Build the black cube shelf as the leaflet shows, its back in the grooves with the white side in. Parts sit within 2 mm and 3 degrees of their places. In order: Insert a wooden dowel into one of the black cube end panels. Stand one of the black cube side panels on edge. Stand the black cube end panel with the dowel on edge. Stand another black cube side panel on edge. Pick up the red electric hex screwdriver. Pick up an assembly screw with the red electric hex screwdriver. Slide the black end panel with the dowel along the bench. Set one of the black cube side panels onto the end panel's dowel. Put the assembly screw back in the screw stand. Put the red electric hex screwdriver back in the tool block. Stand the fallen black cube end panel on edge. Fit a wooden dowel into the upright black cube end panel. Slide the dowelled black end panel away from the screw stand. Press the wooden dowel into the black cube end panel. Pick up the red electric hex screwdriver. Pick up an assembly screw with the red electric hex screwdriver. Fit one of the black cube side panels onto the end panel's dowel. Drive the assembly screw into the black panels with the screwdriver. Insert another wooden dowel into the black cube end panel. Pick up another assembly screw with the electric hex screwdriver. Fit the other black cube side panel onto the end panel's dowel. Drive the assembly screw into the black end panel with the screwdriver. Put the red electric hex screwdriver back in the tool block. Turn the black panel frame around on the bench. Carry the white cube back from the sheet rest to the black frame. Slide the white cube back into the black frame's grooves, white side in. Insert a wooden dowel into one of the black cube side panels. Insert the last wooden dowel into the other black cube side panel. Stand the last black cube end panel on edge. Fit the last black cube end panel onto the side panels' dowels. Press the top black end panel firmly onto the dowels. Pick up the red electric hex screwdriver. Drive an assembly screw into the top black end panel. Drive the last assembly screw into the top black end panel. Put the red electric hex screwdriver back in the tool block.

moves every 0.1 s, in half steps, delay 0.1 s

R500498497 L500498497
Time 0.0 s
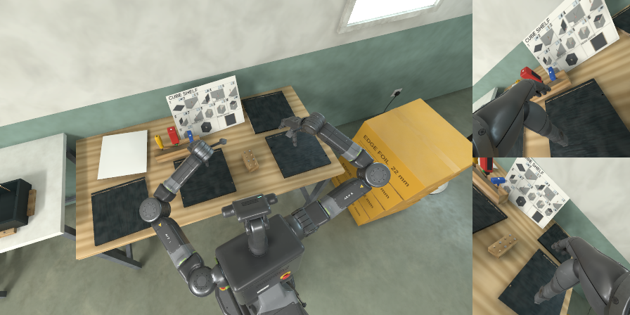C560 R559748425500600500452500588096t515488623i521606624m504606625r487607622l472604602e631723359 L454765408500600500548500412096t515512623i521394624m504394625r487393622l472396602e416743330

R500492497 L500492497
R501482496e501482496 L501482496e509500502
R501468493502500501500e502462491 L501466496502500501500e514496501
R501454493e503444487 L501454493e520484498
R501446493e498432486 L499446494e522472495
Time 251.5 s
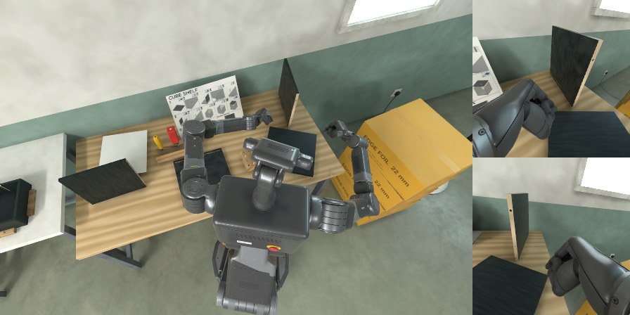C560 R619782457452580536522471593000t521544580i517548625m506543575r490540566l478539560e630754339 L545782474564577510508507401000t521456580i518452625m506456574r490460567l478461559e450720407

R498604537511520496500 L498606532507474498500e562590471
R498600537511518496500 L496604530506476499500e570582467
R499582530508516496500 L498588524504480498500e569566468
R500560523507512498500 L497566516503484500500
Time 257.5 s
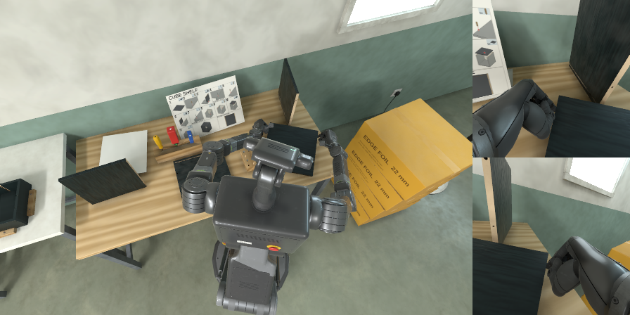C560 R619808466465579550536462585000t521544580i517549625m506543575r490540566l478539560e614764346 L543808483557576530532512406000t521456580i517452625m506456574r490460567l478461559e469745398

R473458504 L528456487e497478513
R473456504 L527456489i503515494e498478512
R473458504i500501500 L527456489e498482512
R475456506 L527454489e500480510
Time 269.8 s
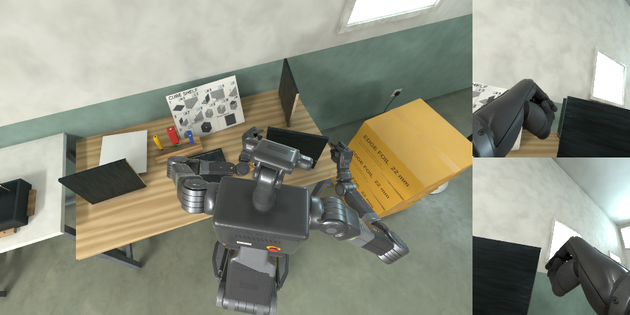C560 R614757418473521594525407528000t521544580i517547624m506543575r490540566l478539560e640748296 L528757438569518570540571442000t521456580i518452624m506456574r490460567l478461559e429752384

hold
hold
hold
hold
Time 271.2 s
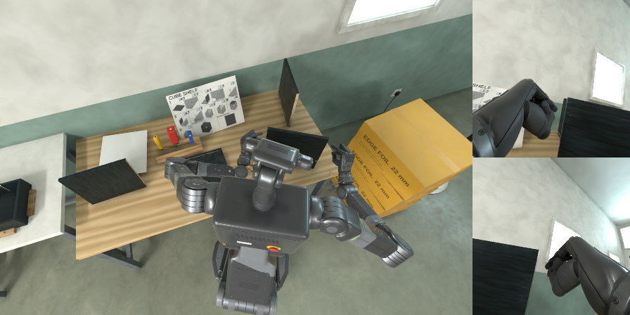C560 R614756412473521594525407528000t521544580i518547624m506543575r490540566l478539560e641743291 L526756430569518570540571442000t521456580i518452624m506456574r490460567l478461559e426752382

R501490454 L472490436e476500478
R500494477 L485496467
hold
hold
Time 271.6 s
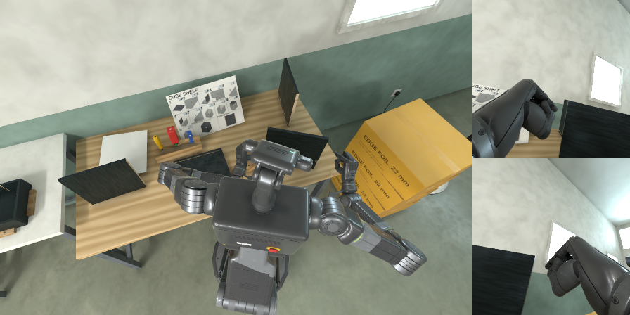C560 R615754402473521594525407528000t521544580i518547624m506543575r490540566l478539560e644735285 L520754417569518570540571442000t521456580i518452624m506456574r490460567l478461559e421753376

hold
hold
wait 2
Rt500500508i499509503
Rt498492529i497528504
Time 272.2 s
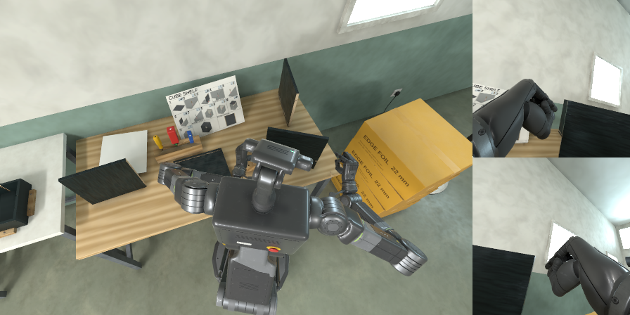C560 R615754402473521594525407528000t521544580i518547624m506543575r490540566l478539560e644735285 L520754417569518570540571442000t521456580i518452624m506456574r490460567l478461559e421753376

Rt495468542i497546502l501500500
Rt495450532i499548497
Rt497456513i500533495
Rt499473500
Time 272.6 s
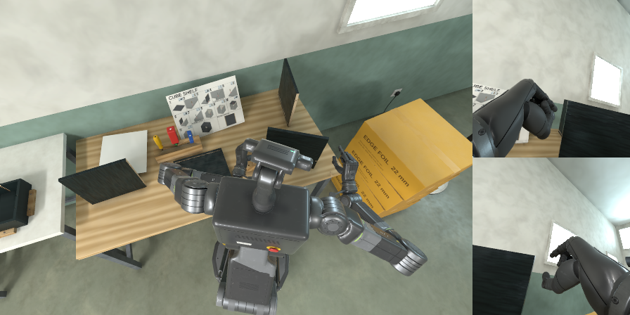C560 R615754402473521594525407528037t516515624i515590628m506543575r490540566l478539560e644735285 L520754417569518570540571442000t521456580i518452624m506456574r490460567l478461559e421753376

hold
hold
hold
B499496502
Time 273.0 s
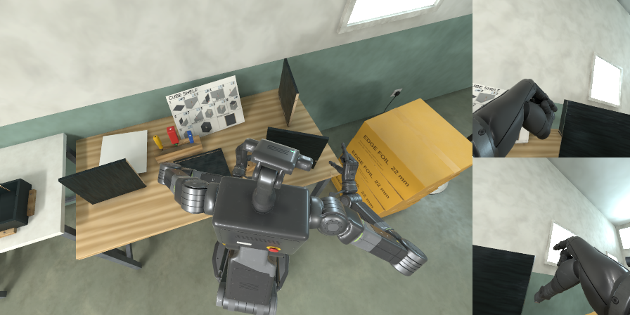C560 R615754402473521594525407528071t516489623i515605624m506543575r490540566l478539560e644735285 L520754417569518570540571442000t521456580i518452624m506456574r490460567l478461559e421753376

B498488505
B497478509
B496469512
B495461515
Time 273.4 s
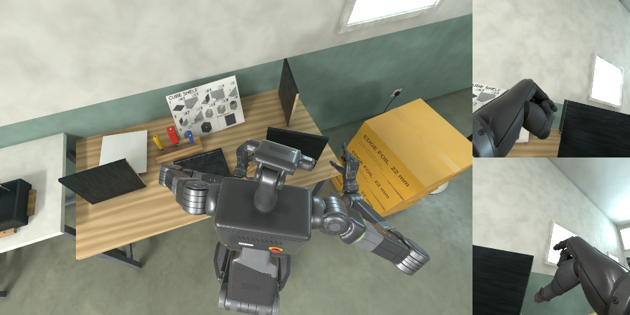C560 R617754402472521594524407528071t515488623i515605624m506543575r490540566l478539560e648735286 L522754416568518571542570443000t521456580i518452624m506456574r490460567l478461559e424753374

B494454518
R503500500 B493448521
B492442523
B492439524
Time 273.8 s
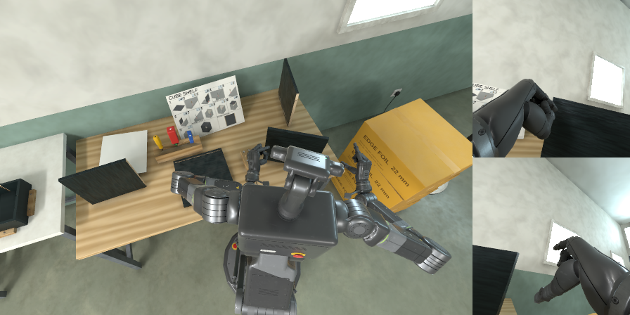C560 R629754402468521592523407529071t515488623i515605624m506543575r490540566l478539560e667735287 L534754411565518574544571444000t521456580i518452624m506456574r490460567l478461559e439753364

B491437525
B491435526
B491435526
B492437524
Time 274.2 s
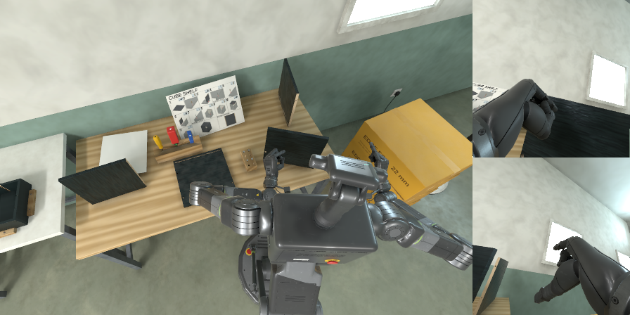C560 R650754402461521590521407531071t515488623i515605624m506543575r490540566l478539560e695735291 L554754404559518579548571448000t521456580i518452624m506456574r490460567l478461559e461753351

B493440524
B493444522
B493450520
B494456517
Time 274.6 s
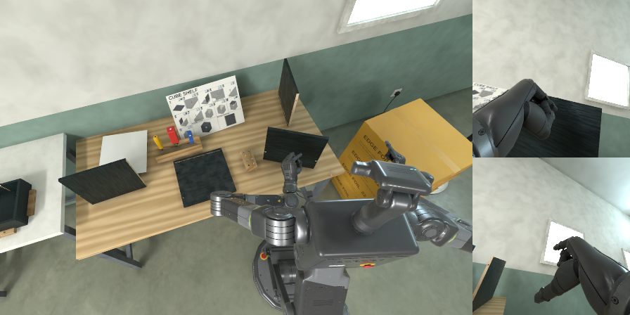C560 R669755405455521587519407532071t515488623i515605624m506543575r490540566l478539560e720735296 L573754400553518583551571451000t521456580i518452624m506456574r490460567l478461559e483753340

B495463515
B496472511
B497481508
B499490504
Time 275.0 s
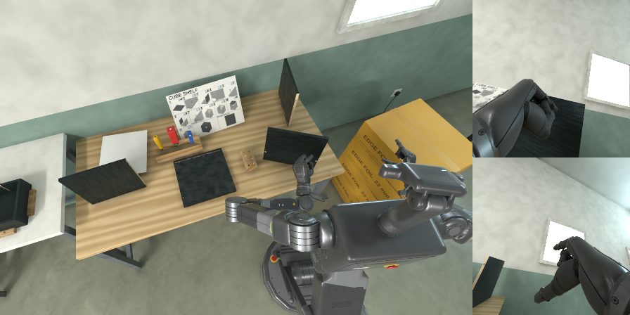C560 R679754406451521585517407533071t515488623i515605624m506543575r490540566l478539560e736735301 L584754398550518585553571454000t521456580i518452624m506456574r490460567l478461559e497753334

hold
hold
hold
hold
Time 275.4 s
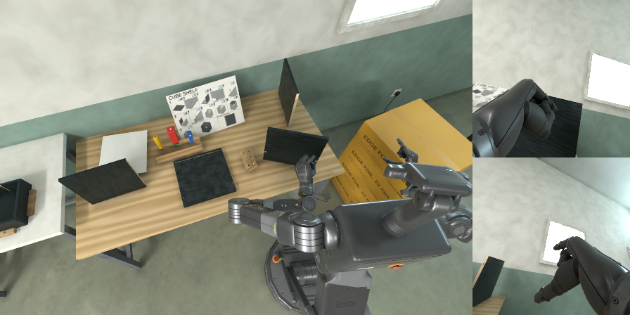C560 R681754407450521584517407533071t515488623i515605624m506543575r490540566l478539560e739735302 L586754397549518585554571454000t521456580i518452624m506456574r490460567l478461559e499753333

hold
hold
hold
hold
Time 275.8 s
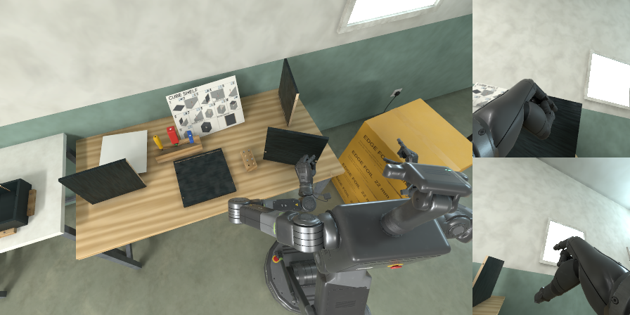C560 R682754407450521584517407533071t515488623i515605624m506543575r490540566l478539560e739734302 L586754397549518585554571454000t521456580i518452624m506456574r490460567l478461559e500753333

Rt500502501i500499500
R490504502497494495500t500511502i500494502
R483512505493486489500t500515501i500489502
R475520506490478484500t500513499i500485499
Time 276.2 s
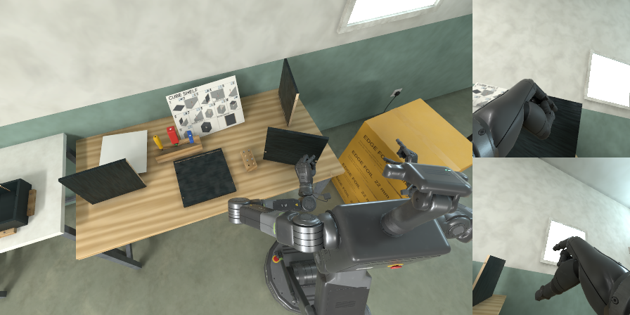C560 R681755407450522584516407534067t515492624i515603624m506543575r490540566l478539560e739734302 L586754397549518585554571454000t521456580i518452624m506456574r490460567l478461559e500753333

R470526509486474479500t500509493i500489496
R465530508485470477500t500509487i500491490
R464530510483470476500t500510485i501490484
R464530510483470476500t500510489i501490487
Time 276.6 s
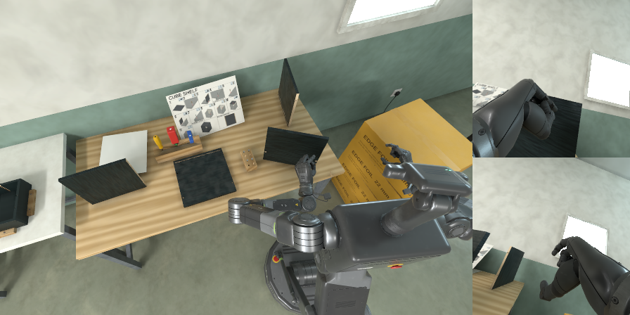C560 R675761408439537570496410543038t516511615i515584618m506543575r490540566l478539560e742728308 L586754398549518585554571454000t521456580i518452624m506456574r490460567l478461559e500753333

R464528510483470476500t501512494i501490493
R464530507483470476500t501510497i501490498
R464530507483470476500t501511499i501489500
R464530510485470477500t500503499i501495498m500500499r500500499l501501499
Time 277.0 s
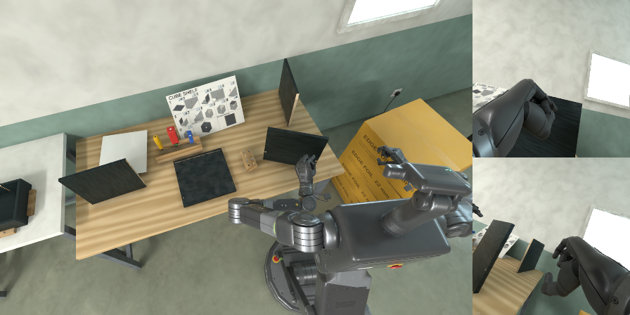C560 R668768409434554553472417549017t517524606i517570608m506543575r490540566l478539560e742725316 L586754398549518585554571454000t521456580i518452624m506456574r490460567l478461559e500753333

R464528510485470477500t500495500i500499500m500500499l501500500
R462528508485470477500t500498500i500498500m500501500
R461528507483470476500t500501500m500500501
R461530510483470476500t500504500
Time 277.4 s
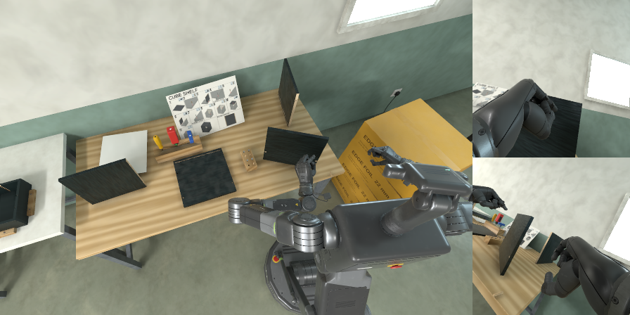C560 R661774410434568533451428549015t517524606i517565608m506544574r490540566l479539559e741725324 L586754398549518585554571454000t521456580i518452624m506456574r490460567l478461559e500753333

R461530510484470475500t501504500
R460530509485468477500t501508498i501492497m500500498r500500499l500500499
R461528507485470477500t500501500i500499500m500500499r500500501l500501500
R461530507483470476500t500502499i500497499r500501500
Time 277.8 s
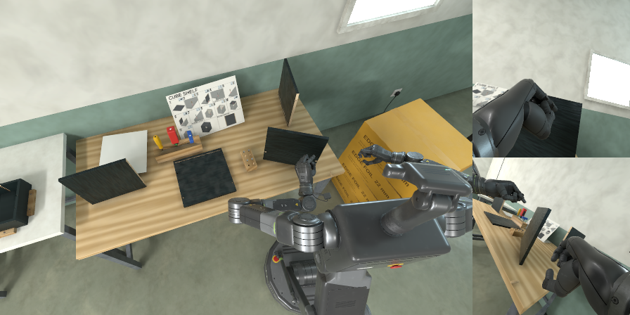C560 R654781410441580513431442544006t518531605i518560606m506543573r490540565l479539559e738725336 L586754398549518585554571454000t521456580i518452624m506456574r490460567l478461559e500753333

R460530509484470475500t500498501i499504502m500500501r500500501l500500501
R460532509484470475500
R458530507484470475500t500499501
R458530507483470476500i500501500
